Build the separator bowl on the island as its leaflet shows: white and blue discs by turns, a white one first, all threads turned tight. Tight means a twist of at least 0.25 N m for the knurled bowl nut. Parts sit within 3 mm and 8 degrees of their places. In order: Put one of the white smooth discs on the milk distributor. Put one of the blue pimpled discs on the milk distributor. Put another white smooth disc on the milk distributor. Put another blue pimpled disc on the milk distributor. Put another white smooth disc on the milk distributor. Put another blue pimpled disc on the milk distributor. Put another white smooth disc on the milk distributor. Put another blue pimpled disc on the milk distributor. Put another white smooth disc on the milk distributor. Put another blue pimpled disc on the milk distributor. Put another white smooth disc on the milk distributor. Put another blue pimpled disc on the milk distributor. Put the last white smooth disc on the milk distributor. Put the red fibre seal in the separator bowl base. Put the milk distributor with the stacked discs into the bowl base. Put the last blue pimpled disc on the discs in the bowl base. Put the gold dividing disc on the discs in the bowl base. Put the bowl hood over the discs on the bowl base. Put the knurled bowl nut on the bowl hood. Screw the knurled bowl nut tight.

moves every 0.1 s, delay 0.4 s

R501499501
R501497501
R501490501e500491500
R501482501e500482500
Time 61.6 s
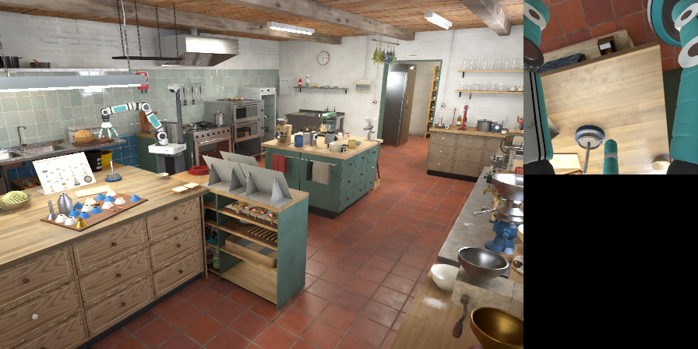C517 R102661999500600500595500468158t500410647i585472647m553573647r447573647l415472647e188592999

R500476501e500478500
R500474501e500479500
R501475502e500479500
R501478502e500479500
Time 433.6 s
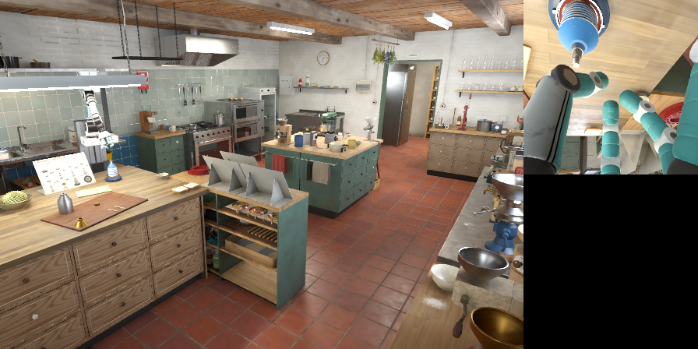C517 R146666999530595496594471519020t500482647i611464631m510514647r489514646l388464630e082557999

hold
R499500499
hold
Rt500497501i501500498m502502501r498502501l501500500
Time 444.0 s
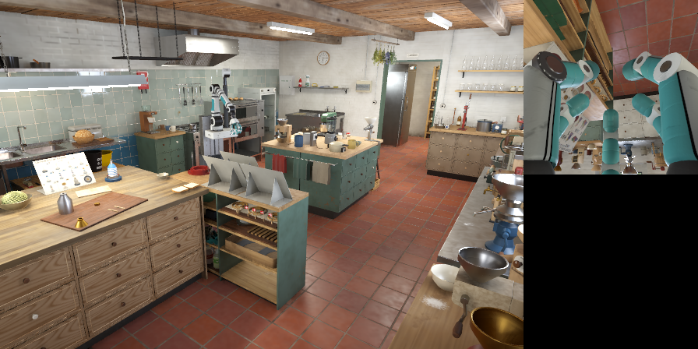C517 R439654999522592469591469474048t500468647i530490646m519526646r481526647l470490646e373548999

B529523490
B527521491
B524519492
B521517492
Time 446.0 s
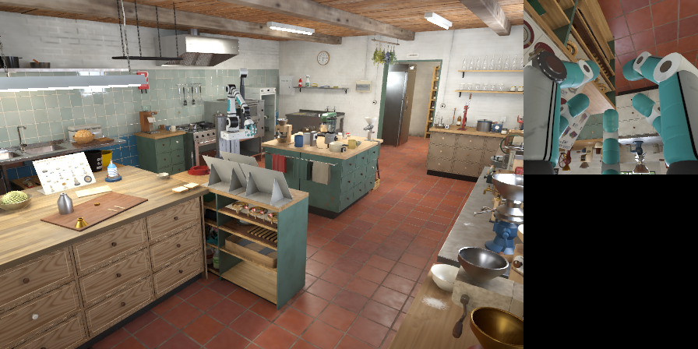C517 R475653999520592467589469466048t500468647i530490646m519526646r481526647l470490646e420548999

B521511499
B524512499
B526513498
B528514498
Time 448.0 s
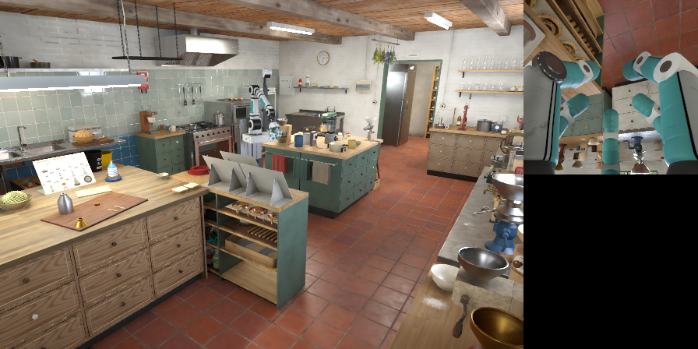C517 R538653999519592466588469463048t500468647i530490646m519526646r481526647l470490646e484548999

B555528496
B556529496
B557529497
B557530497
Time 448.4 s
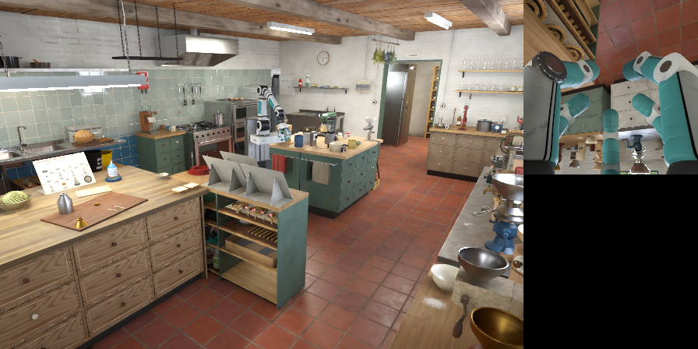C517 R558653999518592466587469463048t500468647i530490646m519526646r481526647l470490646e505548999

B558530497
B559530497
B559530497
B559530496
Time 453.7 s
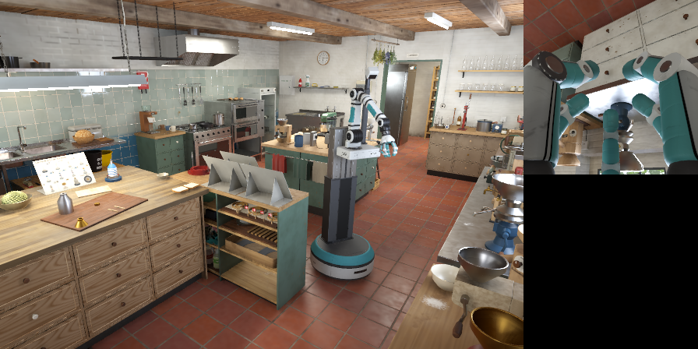C517 R742653865515592465583469454048t500468647i530490646m519526646r481526647l470490646e701548971

B524502480
B527502478
B530502476
B533503473
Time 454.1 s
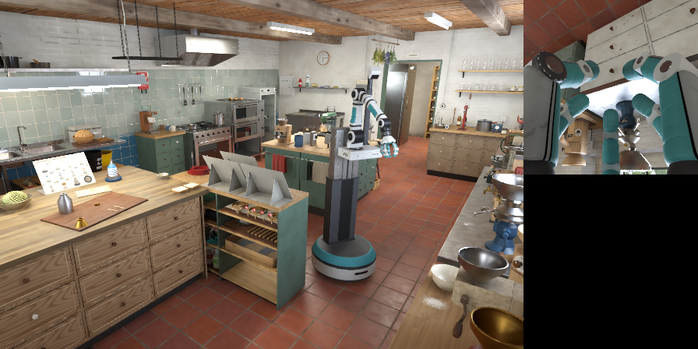C517 R741653858514592464582469452048t500468647i530490646m519526646r481526647l470490646e704548965

B536503471
B538503469
B541503467
B543504465
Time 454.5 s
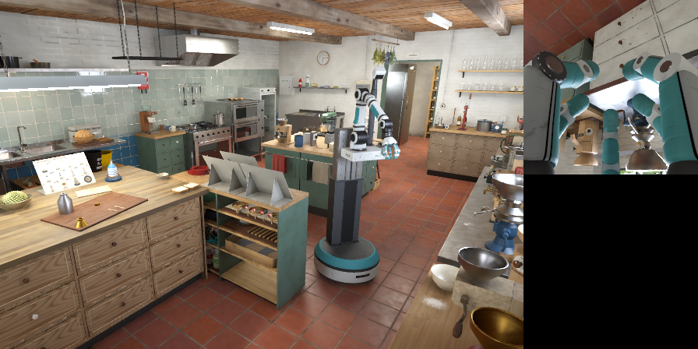C517 R737653844511592463578469446048t500468647i530490646m519526646r481526647l470490646e708548954

B545504463
B547503461
B550503459
B551504458
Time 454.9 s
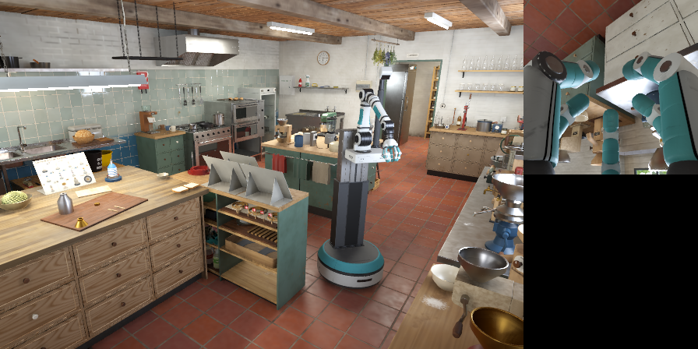C517 R731653826508592462573469439048t500468647i530490646m519526646r481526647l470490646e712548938

B553504457
B554504456
B555504455
B556503454
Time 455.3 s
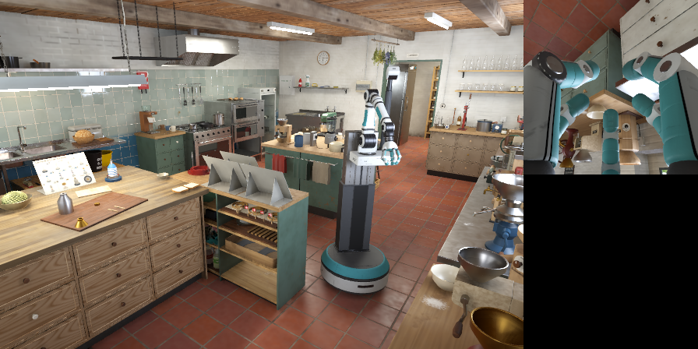C517 R721653803503592462565469431048t500468647i530490646m519526646r481526647l470490646e715548917

B557503454
B558504453
B558504452
B559504452
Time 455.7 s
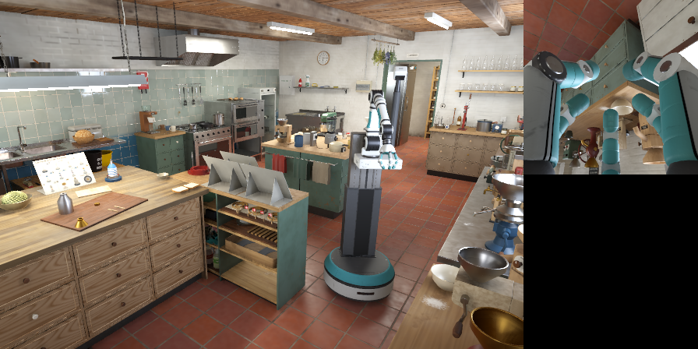C517 R706654780498592462555469422048t500468647i530490646m519526646r481526647l470490646e716548893

B559504453
B558504453
B557504453
B557503453
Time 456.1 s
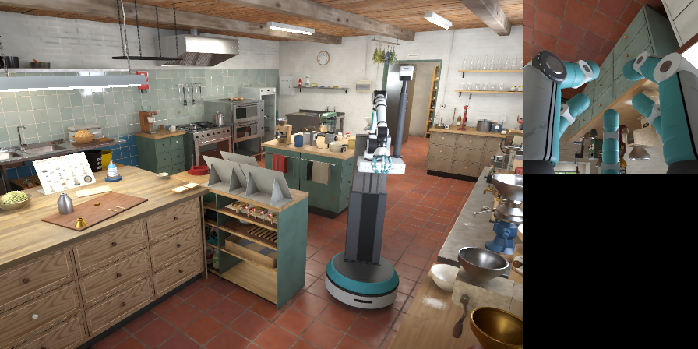C517 R686654757492592462543469415048t500468647i530490646m519526646r481526647l470490646e712548867

B557503454
B556504455
B554504455
B553504456
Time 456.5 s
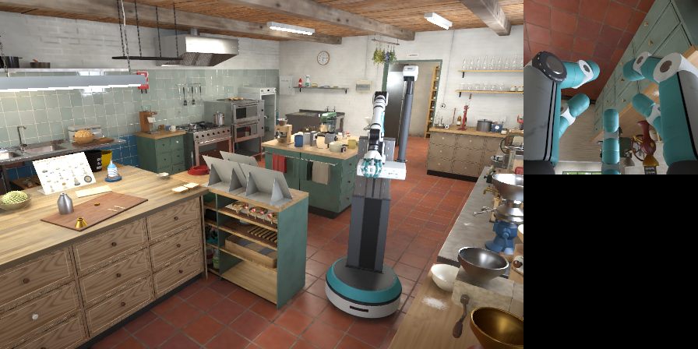C517 R663654737487592464530469410048t500468647i530490646m519526646r481526647l470490646e706548842

B552504458
B550503460
B548503461
B546504462
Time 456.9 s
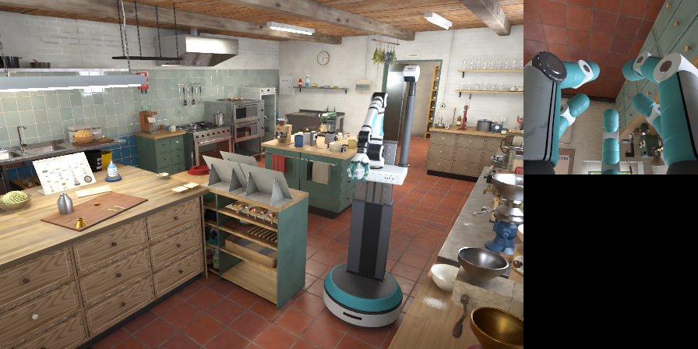C517 R639654721482592466517469406048t500468647i530490646m519526646r481526647l470490646e696548820

B543504464
B541503467
B539503469
B536503470
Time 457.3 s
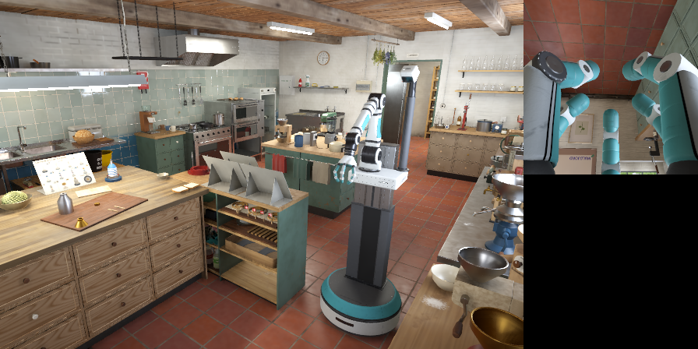C517 R615654710478592469505469405048t500468647i530490646m519526646r481526647l470490646e684548801

B533503472
B531502475
B528502477
B525502480
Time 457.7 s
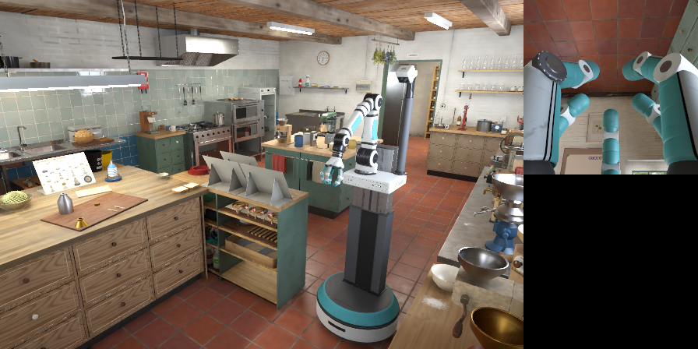C517 R594654703475592471495469405048t500468647i530490646m519526646r481526647l470490646e672548786

B522502483
B518502485
B515502487
B512501490
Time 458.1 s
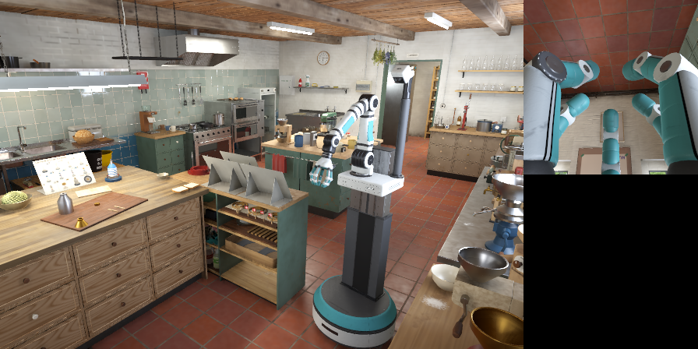C517 R578654700473592473487469406048t500468647i530490646m519526646r481526647l470490646e663548776

B508501493
B505501496
hold
hold
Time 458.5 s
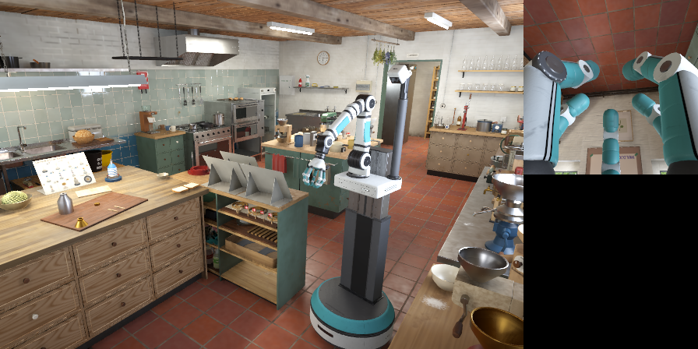C517 R568654698471592475483469406048t500468647i530490646m519526646r481526647l470490646e657548770

hold
hold
hold
hold
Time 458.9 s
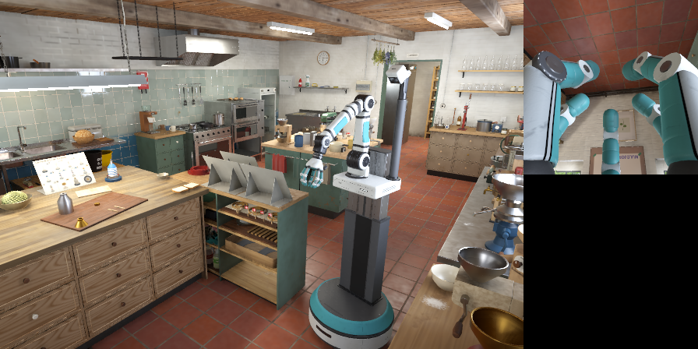C517 R565654698471592475481469407048t500468647i530490646m519526646r481526647l470490646e655548768

B501500499
B504500498
B507500498
B509500497
B511501495
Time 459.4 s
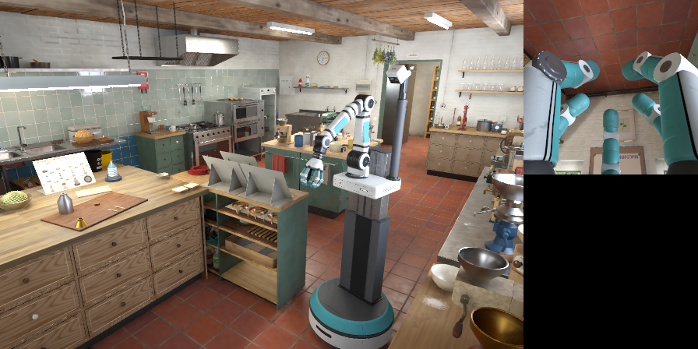C517 R566654698471592475481469407048t500468647i530490646m519526646r481526647l470490646e655548768

B514501494
B516501493
B518501492
B521501491
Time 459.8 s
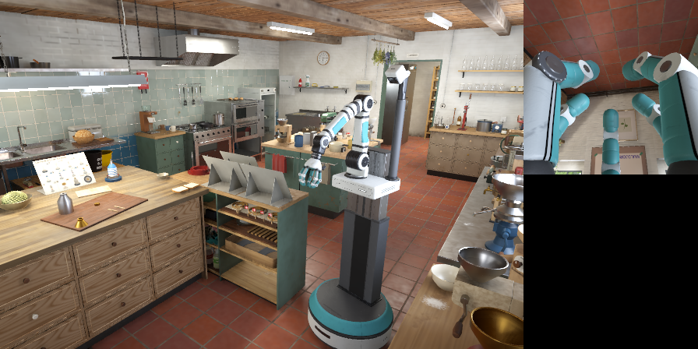C517 R562653697471592475481469407048t500468647i530490646m519526646r481526647l470490646e653548767

B524500490
B526500489
B527501488
B530501487
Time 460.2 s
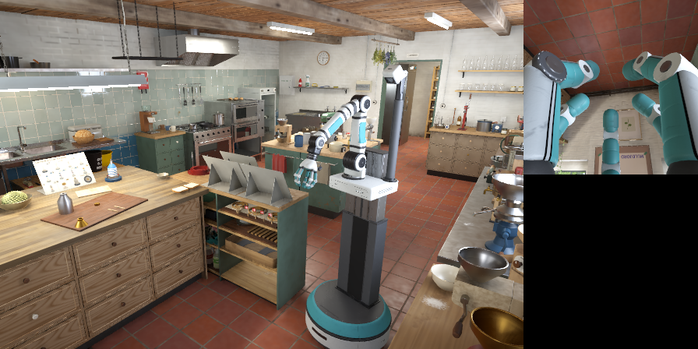C517 R555653694470592476478469407048t500468647i530490646m519526646r481526647l470490646e647548762

B532501486
B534501485
B536501485
B538502484
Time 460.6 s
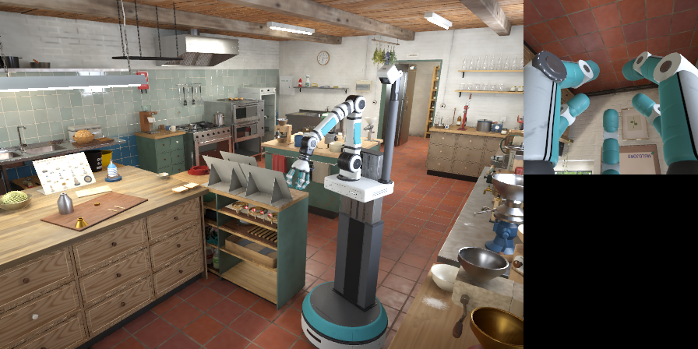C517 R543654690469592477475469408048t500468647i530490646m519526646r481526647l470490646e638548756

B540502483
B542501482
B544501481
B545501480
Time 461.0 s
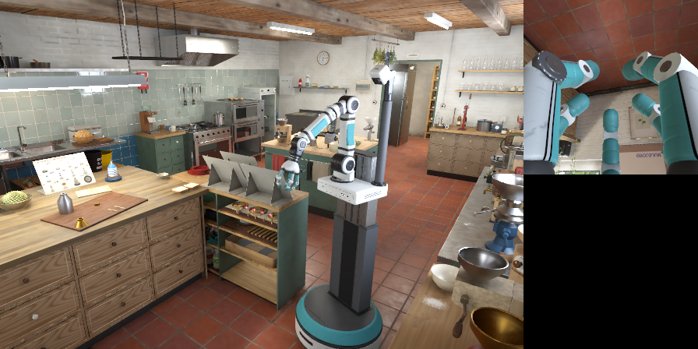C517 R527653686468592479471469409048t500468647i530490646m519526646r481526647l470490646e626548747

B546501480
B548501480
B550501479
B551501478
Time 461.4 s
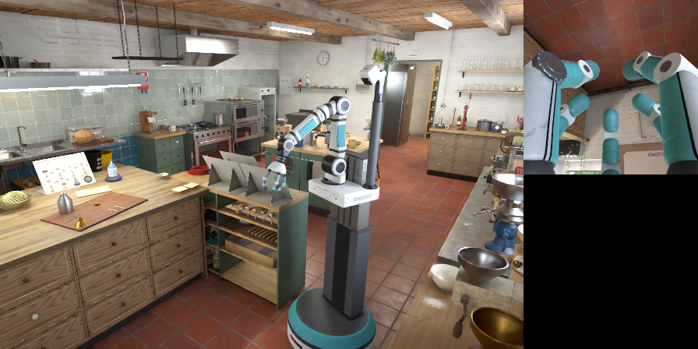C517 R508653682467592480466469411048t500468647i530490646m519526646r481526647l470490646e610548738

B552502477
B554502477
B555501477
B555501476
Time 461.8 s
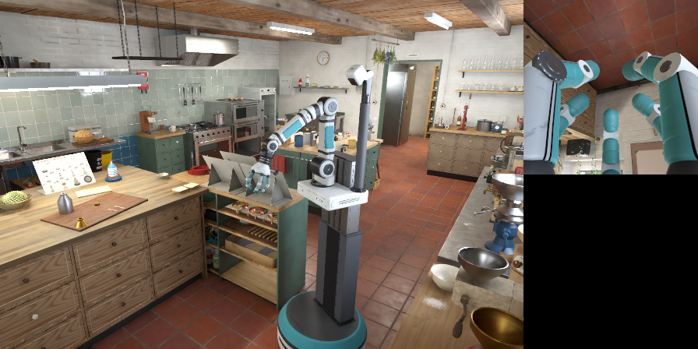C517 R485653679466592483460469414048t500468647i530490646m519526646r481526647l470490646e591548728

B556501476
B557501476
B558501475
B558502475
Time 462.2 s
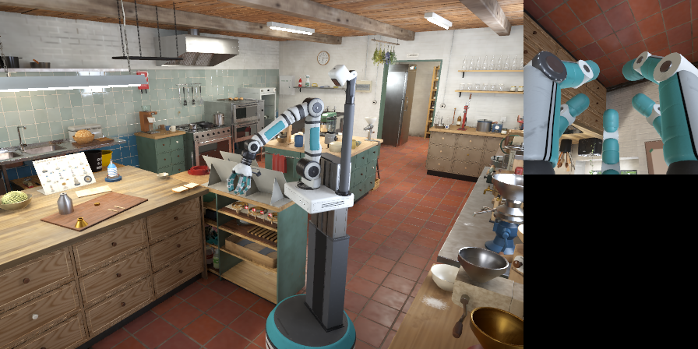C517 R460654677465592485454469417048t500468647i530490646m519526646r481526647l470490646e569548718

B558502475
B559501474
B559501474
B559501475
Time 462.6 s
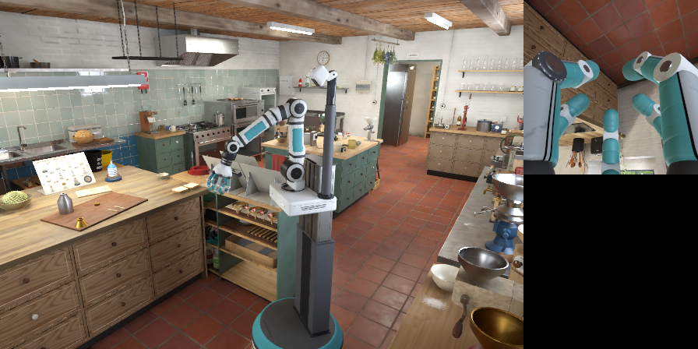C517 R433653677464592488448469421048t500468647i530490646m519526646r481526647l470490646e545548710

B559501475
B560501474
B559502474
B559502475
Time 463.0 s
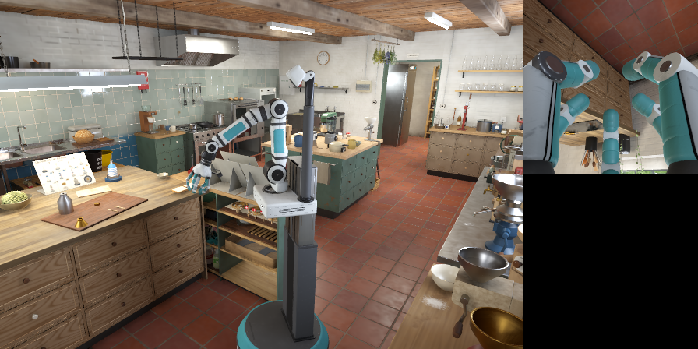C517 R405654679463592491442469425048t500468647i530490646m519526646r481526647l470490646e520548703

B558501475
B558501475
B557501476
B557501476
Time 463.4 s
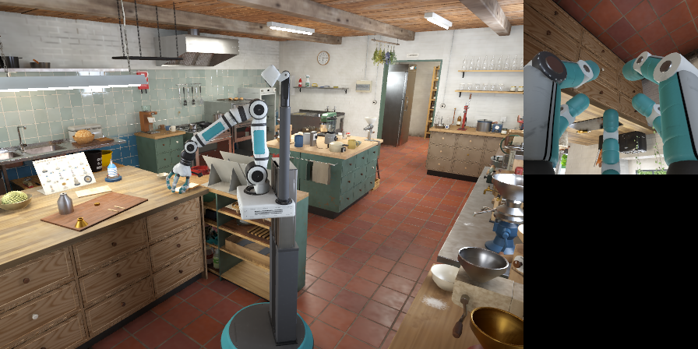C517 R377654683462592494436469430048t500468647i530490646m519526646r481526647l470490646e494548698

B556501476
B555502476
B554502477
B553501478
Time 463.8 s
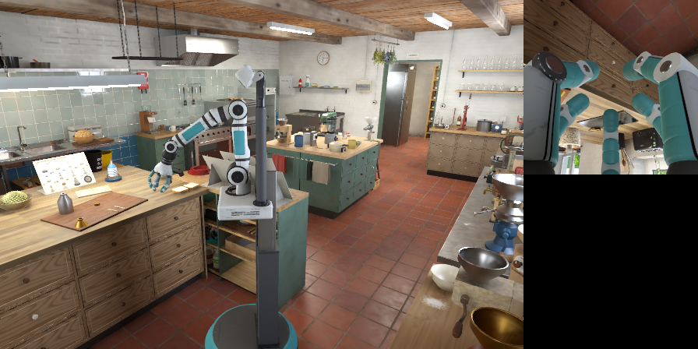C517 R351654689462592497431469435048t500468647i530490646m519526646r481526647l470490646e468548695

B551501478
B550501478
B549501479
B547501480
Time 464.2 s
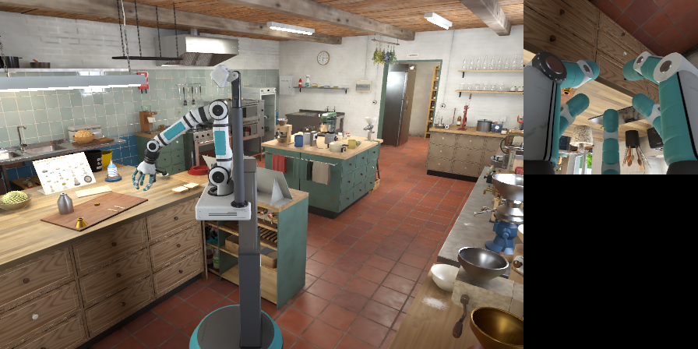C517 R326654697462592500426469440048t500468647i530490646m519526646r481526647l470490646e443548694

B546502480
B544502481
B542501482
B541501482
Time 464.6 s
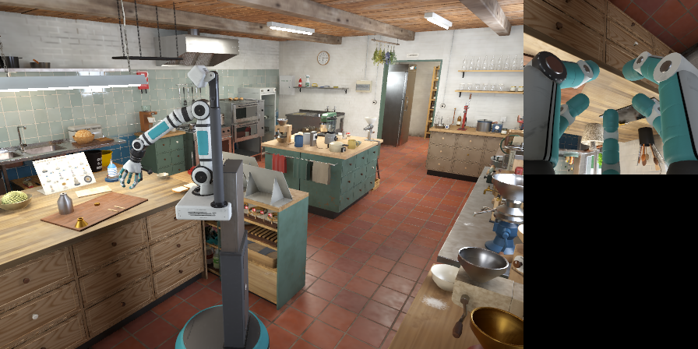C517 R305654706462592502422469445048t500468647i530490646m519526646r481526647l470490646e421548696

B539501483
B537501484
B535501485
B533501486
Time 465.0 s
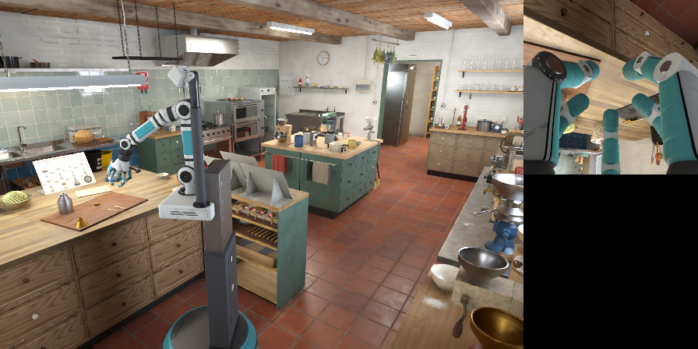C517 R286654715462592504419469450048t500468647i530490646m519526646r481526647l470490646e401548698

B531501487
B529501488
B526501488
B524501489
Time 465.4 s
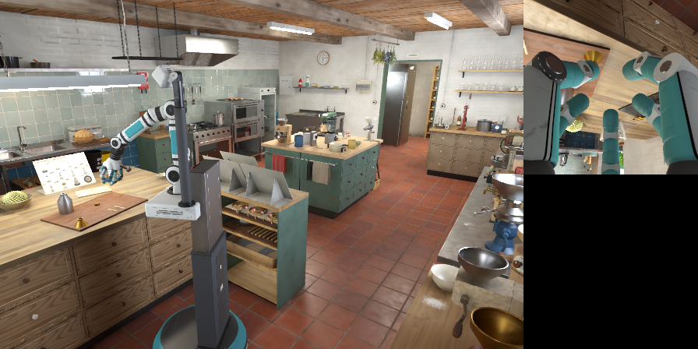C517 R271654723462592506417469454048t500468647i530490646m519526646r481526647l470490646e385548700

B522501491
B520501492
B517501492
B515500493
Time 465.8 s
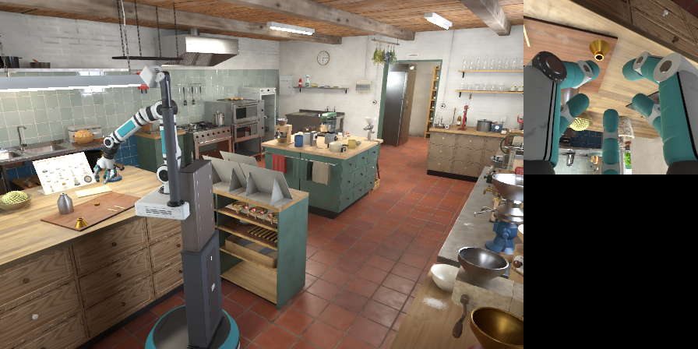C517 R260654730463592508415469457048t500468647i530490646m519526646r481526647l470490646e372548703

B512500495
B510500496
B507501497
B505501498
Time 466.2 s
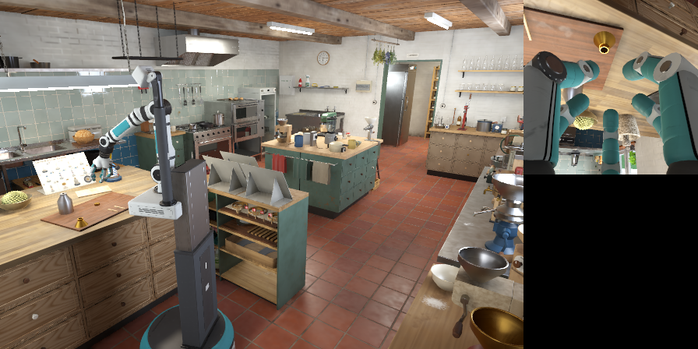C517 R252654734463592509414469459048t500468647i530490646m519526646r481526647l470490646e363548705

hold
hold
hold
R493510504499500498500
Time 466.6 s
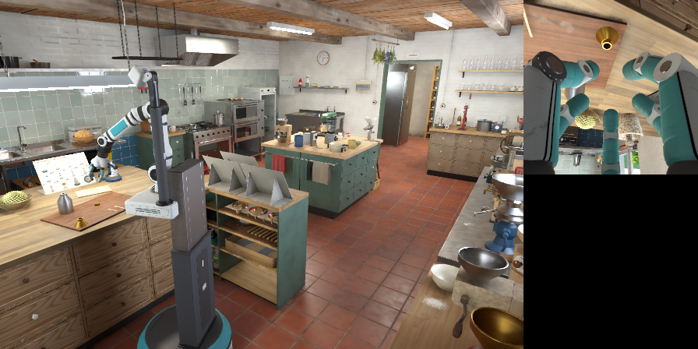C517 R249654737463592509414469460048t500468647i530490646m519526646r481526647l470490646e359548706

R483522506499500496500
R473533509499500494500
R469538510498500493500
R468540511498500493500
